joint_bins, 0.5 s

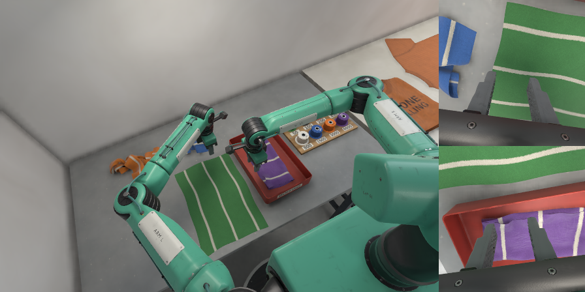R joints 84 23 -95 105 -98 85 -8, 515 -27 138, 0 -1 -100, 100 1 0, 40. L joints 77 23 -82 78 77 -90 -36, 675 98 134, 1 0 -100, -100 0 -1, 40. Torso joints 691. Base. Camera 87 242 957, 56 -18 -80, -42 -90 -9

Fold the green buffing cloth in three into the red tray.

126 107 130 78 131 125 99 92 123 167 130 138 130 135 99 93 129 128 128 128
